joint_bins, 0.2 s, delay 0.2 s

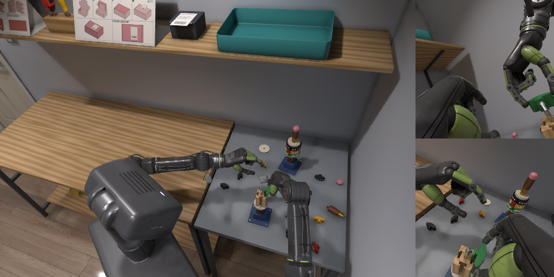R joints 52 8 -45 86 55 -75 18, 506 81 975, -24 29 -93, 76 65 1, 27, tips 15 18 125, 15 76 126, 6 43 73, -10 40 64, -21 39 58. L joints 16 54 -33 106 -4 7 63, 530 181 991, 61 -55 -57, -50 28 -82, 30, tips 15 -15 124, 15 -78 126, 6 -44 74, -10 -40 66, -22 -39 60. Torso joints 460. Base. Camera 67 -324 1889, 32 62 -72, 82 -56 -11

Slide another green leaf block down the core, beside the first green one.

127 128 128 127 128 129 127 66 128 128 128 128 128 128 128 128 128 128 128 128 128 128 128 128 128 128 128 128 128 128 81 128 128 128 128 128 128 128 128 128 128 128 128 128 128 128 128 128 128 128
